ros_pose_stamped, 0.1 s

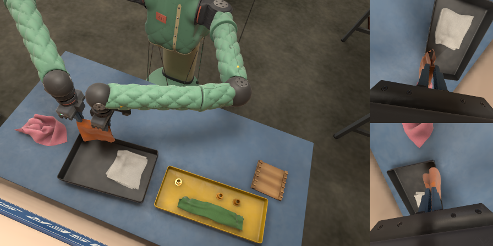R 861 -103 223, 7 7 -99, -99 -12 -8, 4. L 853 12 223, 8 -7 -99, 99 10 7, 12. Base. Camera 1150 373 1089, -45 -8 -89, -35 93 9
right_pose: {position: {x: 0.8614, y: -0.1035, z: 0.2234}, orientation: {x: -0.749, y: 0.661, z: -0.003, w: 0.052}}
right_gripper: {position: 0.0039}
left_pose: {position: {x: 0.8530, y: 0.0119, z: 0.2234}, orientation: {x: 0.672, y: 0.739, z: 0.002, w: 0.052}}
left_gripper: {position: 0.0117}
base: {forward: 0.0000, left: 0.0000, turn_left: 0.000}

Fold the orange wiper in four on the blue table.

right_pose: {position: {x: 0.8895, y: -0.1075, z: 0.2237}, orientation: {x: -0.749, y: 0.660, z: -0.007, w: 0.060}}
right_gripper: {position: 0.0000}
left_pose: {position: {x: 0.8807, y: 0.0089, z: 0.2238}, orientation: {x: 0.669, y: 0.741, z: 0.010, w: 0.055}}
left_gripper: {position: 0.0063}
